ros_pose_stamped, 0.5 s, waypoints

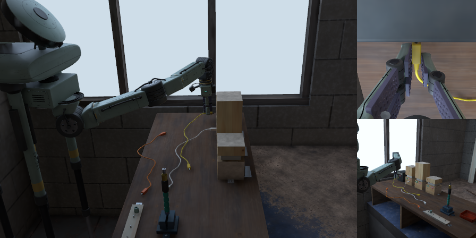R 705 484 61, 6 1 -100, 18 -98 0, 11. Base. Camera 1039 -1153 768, -26 87 -41, 96 27 -5
pose: {position: {x: 0.7048, y: 0.4839, z: 0.0607}, orientation: {x: -0.995, y: -0.090, z: -0.031, w: 0.002}}
gripper: {position: 0.0112}
base: {forward: 0.0000, left: 0.0000, turn_left: 0.000}

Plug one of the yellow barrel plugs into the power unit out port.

pose: {position: {x: 0.7177, y: 0.4857, z: 0.0604}, orientation: {x: -0.995, y: -0.090, z: -0.032, w: 0.002}}
gripper: {position: 0.0003}
base: {forward: 0.0001, left: 0.0000, turn_left: 0.000}
